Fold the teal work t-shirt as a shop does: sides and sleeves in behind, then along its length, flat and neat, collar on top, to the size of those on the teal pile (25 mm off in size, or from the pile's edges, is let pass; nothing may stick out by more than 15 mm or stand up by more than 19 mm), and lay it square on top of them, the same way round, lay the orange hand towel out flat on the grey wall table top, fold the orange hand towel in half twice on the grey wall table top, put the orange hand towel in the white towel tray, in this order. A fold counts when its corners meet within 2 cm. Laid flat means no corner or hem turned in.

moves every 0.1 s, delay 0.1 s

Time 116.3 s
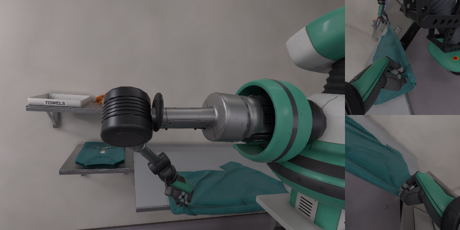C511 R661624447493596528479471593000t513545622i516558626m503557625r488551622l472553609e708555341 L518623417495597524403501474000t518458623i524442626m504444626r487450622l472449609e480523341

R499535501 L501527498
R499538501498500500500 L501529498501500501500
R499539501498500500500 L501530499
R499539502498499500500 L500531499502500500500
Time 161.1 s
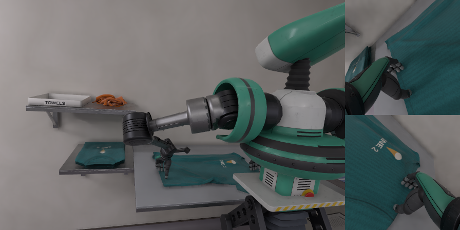C511 R641630522500600500478500598065t515507624i521586625m504587625r487587622l472589609e701572433 L500632493500600500522500403065t515493624i521413625m504413625r487412622l472411609e475545400

R500500500
R500501500 L500501500
R500503500 L500503500
R500504499 L500504500
R500504499 L500503500
L500504500
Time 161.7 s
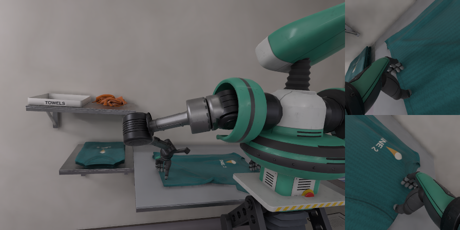C511 R641631523500600500478500598065t515507624i521586625m504587625r487587622l472589609e701573433 L500632493500600500522500403065t515493624i521413625m504413625r487412622l472411609e475546400

Ri500501501
Lt500500501
R500504500m501501501 Lm501499501
Ri500501500
Rt500503501i500500499m501498501r500498500l500499500 Lt501497500i500503500m501503500r500502500l500501500
Rt501504500m500499500r500495500l500495500 Lt501495500m500502500r500506500l500505500
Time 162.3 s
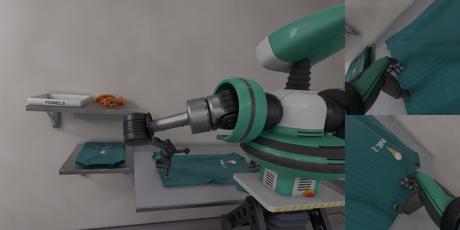C511 R641631523500600501478499598065t515507624i521586626m504587625r487587622l472589609e701573433 L500632493500600500522500403066t515494625i521413625m504413625r487412622l472411609e475546400

Rt501512500i500496500m500497500 L500503499t501485499i500508500m500504500l500504500
R500503499t501518498i500492500m500495500r500496500l500497500 Lt502474497i499513499m500507499r500505500l499502499
Rt501522497i500489500m500493500r500497500l500498500 Lt502471495i499516499m500510499r500504500l499501498
R500504499t501520496i500487499m500491499r500495500l500495500 Lt501479495i500514498m500511499r500508500l499506498
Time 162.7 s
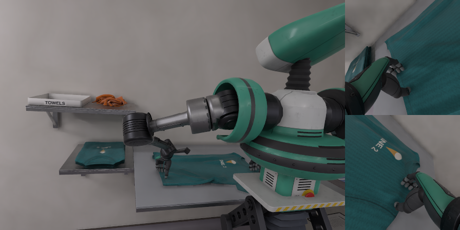C511 R641631523500600501478499598053t515517624i521584625m504585625r487583622l473584609e701573433 L500632493500600500522500403048t515482624i521420625m504417625r487418622l473418611e475546400

Rt501511498m500491500r500492500l500492500 L500503500t500491498m500508500r500509500l499505499
Rt500503500m500493500r500491500l500492500 Lt499503501i500503500m500503500r500505500l500504500
Rt499497502r500492500l500493500 Lt499514504i500495501m500498501r500499500l500499500
Rt499495502m500497501r500494500l500494500 Lt499520504i500491502m500495502r500495500l501496500
